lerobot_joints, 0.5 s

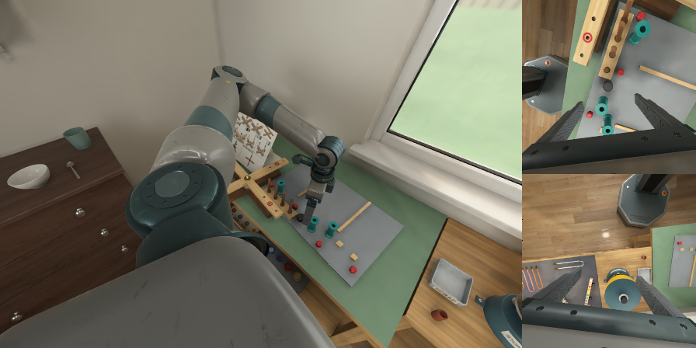R joints 112 48 -96 97 -74 99 -131, 604 -304 390, 0 0 -100, 0 100 0, 128. L joints 91 66 -112 129 76 -73 12, 442 343 104, 0 0 -100, 80 60 0, 120. Torso joints 722. Base. Head 62 45. Camera 94 72 689, 33 62 -71, 88 -47 0
{"right_j1.pos": 112.2, "right_j2.pos": 47.9, "right_j3.pos": -96.0, "right_j4.pos": 96.9, "right_j5.pos": -74.0, "right_j6.pos": 98.6, "right_j7.pos": -130.5, "right_grip.pos": 100, "left_j1.pos": 90.9, "left_j2.pos": 66.1, "left_j3.pos": -112.0, "left_j4.pos": 128.9, "left_j5.pos": 76.2, "left_j6.pos": -73.3, "left_j7.pos": 11.9, "left_grip.pos": 94, "t1.pos": 722.3, "forward.pos": 0.0, "left.pos": 0.0, "turn_left.pos": 0.0, "pan.pos": 62.0, "tilt.pos": 45.3}

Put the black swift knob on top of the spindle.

{"right_j1.pos": 112.1, "right_j2.pos": 47.9, "right_j3.pos": -96.0, "right_j4.pos": 96.9, "right_j5.pos": -74.0, "right_j6.pos": 98.5, "right_j7.pos": -130.6, "right_grip.pos": 100, "left_j1.pos": 86.7, "left_j2.pos": 68.0, "left_j3.pos": -115.9, "left_j4.pos": 127.1, "left_j5.pos": 70.2, "left_j6.pos": -68.0, "left_j7.pos": 10.5, "left_grip.pos": 49, "t1.pos": 722.5, "forward.pos": 0.1, "left.pos": -0.1, "turn_left.pos": 0.0, "pan.pos": 61.9, "tilt.pos": 45.3}
